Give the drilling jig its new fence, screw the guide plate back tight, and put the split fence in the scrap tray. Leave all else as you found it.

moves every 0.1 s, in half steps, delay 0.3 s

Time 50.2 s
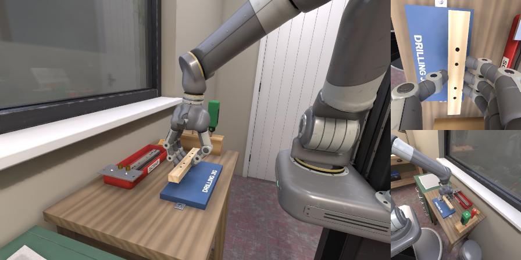C517 R495567395495600503406494533024t500475675i530523678m500523678r470523678e563456331

R500510500
R500512502
R500512502e491506495
R500510502e491506495
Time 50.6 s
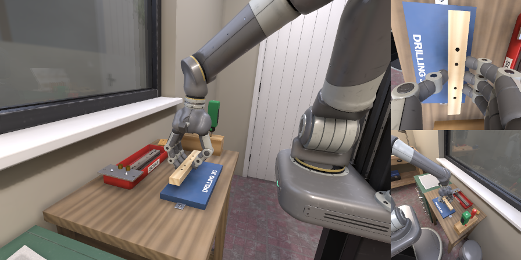C517 R496569395494600503406493533024t500475675i530523678m500523678r470523678e562456331

R501510504e490502500
R501510506e490502504
R501512506e492502503
R500498502500500500500
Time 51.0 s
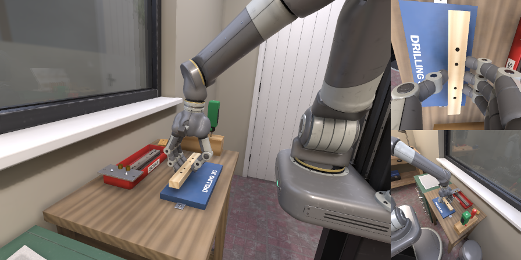C517 R496572395494600503406493533024t500475675i530523678m500523678r470523678e561456330

hold
hold
hold
hold
